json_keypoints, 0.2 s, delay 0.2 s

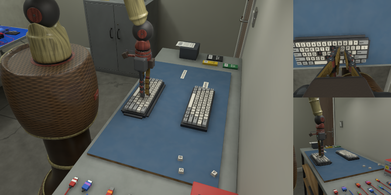R 423 3 77, 1 -2 -100, -22 -97 1, 14. Base. Camera 532 -876 657, -9 82 -57, 99 11 0
{"arm": {"points": [421.8, 4.5, 197.0, 426.3, 19.3, 76.7, 418.7, -14.0, 77.2]}, "base": [0.0, 0.0, 0.000]}

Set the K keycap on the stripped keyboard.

{"arm": {"points": [416.9, 16.1, 191.4, 420.8, 29.8, 71.4, 413.8, 1.2, 71.5]}}
